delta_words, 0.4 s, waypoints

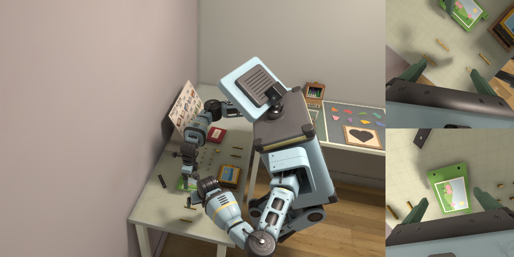R -20 1167 1078, 0 100 0, 25 0 97, 110. L 37 1108 873, -10 94 34, 97 1 26, 106. Base. Camera 1222, 0 61 79, 100 0 0

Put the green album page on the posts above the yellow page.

R right 10 down 36 away 3 ccw 1 L right 0 B500500500
